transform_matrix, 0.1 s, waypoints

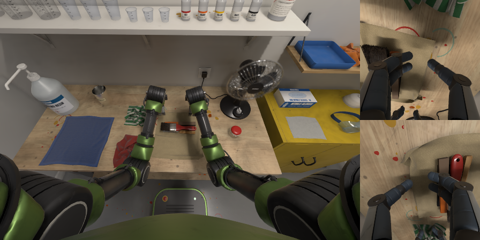R 605 -75 983, 3 0 -100, -100 7 -3, 28, tips 0 -22 144, 12 23 146, -12 23 146. L 610 112 982, 3 0 -100, 100 7 3, 28, tips 0 23 146, 12 -22 147, -12 -22 147. Base. Head 0 58. Camera 103 0 1677, 53 0 -85, 0 -100 0
right matrix: -0.074 -0.997 0.028 0.605 -0.997 0.074 -0.003 -0.075 0.001 -0.028 -1.000 0.983; gripper: 0.028; thumb: 0.000 -0.022 0.144; index: 0.012 0.023 0.146; middle: -0.012 0.023 0.146
left matrix: -0.066 0.997 0.026 0.610 0.998 0.067 -0.002 0.112 -0.004 0.026 -1.000 0.982; gripper: 0.028; thumb: 0.000 0.023 0.146; index: 0.012 -0.022 0.147; middle: -0.012 -0.022 0.147
base: 0.000 0.000 0.000
head: 0.001 1.013

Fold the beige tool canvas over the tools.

right matrix: -0.059 -0.998 0.018 0.615 -0.998 0.059 -0.002 -0.069 0.001 -0.019 -1.000 0.951; gripper: 0.009; thumb: 0.000 -0.015 0.141; index: 0.012 0.015 0.144; middle: -0.012 0.016 0.144
left matrix: -0.013 1.000 0.007 0.622 1.000 0.013 -0.003 0.111 -0.003 0.007 -1.000 0.951; gripper: 0.027
head: -0.007 1.011
